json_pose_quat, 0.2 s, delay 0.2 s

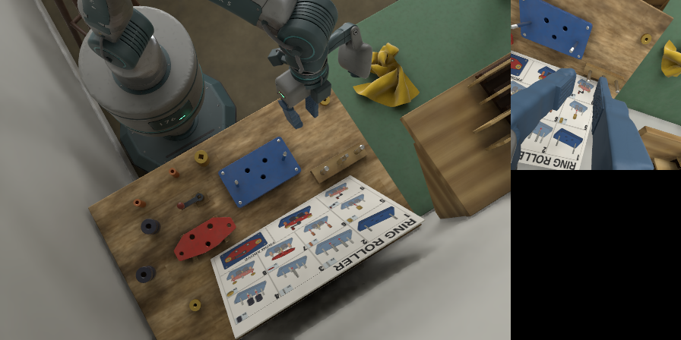R 463 260 240, 24 2 -97, -9 100 0, 28. Camera 633 26 1033, -15 9 -98, 52 85 0
{"arm": {"position": [0.463, 0.260, 0.240], "rotation": [0.121, -0.043, 0.992, 0.003], "gripper": 0.028}}

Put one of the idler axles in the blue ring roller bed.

{"arm": {"position": [0.526, 0.268, 0.156], "rotation": [0.205, -0.065, 0.976, 0.013]}}
